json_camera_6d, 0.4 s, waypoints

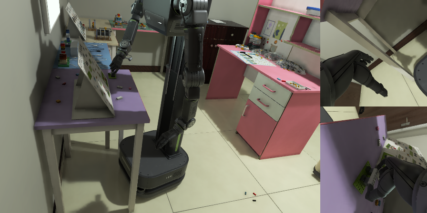R -316 -220 1408, -68 69 26, 22 53 -82, 28, tips 12 12 91, 13 68 91, 5 38 52, -9 36 47, -18 34 43. L 20 225 1235, -27 91 33, 84 6 54, 81, tips 13 10 103, 18 -89 104, 3 -90 105, -11 -90 102, -24 -88 86. Base. Camera 1361, 13 -85 -51
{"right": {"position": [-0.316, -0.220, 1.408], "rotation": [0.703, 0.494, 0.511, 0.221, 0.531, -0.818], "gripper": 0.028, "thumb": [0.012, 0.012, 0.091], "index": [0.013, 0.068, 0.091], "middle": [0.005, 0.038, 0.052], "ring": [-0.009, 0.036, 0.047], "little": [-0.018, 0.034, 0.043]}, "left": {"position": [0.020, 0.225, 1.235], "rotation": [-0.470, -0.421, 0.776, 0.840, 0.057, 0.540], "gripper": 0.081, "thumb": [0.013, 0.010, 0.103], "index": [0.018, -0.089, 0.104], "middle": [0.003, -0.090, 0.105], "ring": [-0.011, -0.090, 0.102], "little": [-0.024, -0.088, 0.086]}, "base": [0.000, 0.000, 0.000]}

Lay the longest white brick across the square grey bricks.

{"right": {"position": [-0.318, -0.218, 1.409], "rotation": [0.704, 0.493, 0.511, 0.220, 0.533, -0.817], "gripper": 0.013, "thumb": [0.012, 0.017, 0.090], "index": [0.014, 0.061, 0.090], "middle": [0.005, 0.038, 0.052], "ring": [-0.008, 0.036, 0.047], "little": [-0.018, 0.035, 0.043]}, "left": {"position": [0.020, 0.225, 1.235], "rotation": [-0.470, -0.421, 0.776, 0.841, 0.055, 0.539], "gripper": 0.081, "thumb": [0.013, 0.010, 0.103], "index": [0.018, -0.089, 0.104], "middle": [0.003, -0.090, 0.105], "ring": [-0.011, -0.090, 0.102], "little": [-0.024, -0.088, 0.086]}, "base": [0.000, 0.000, 0.000]}
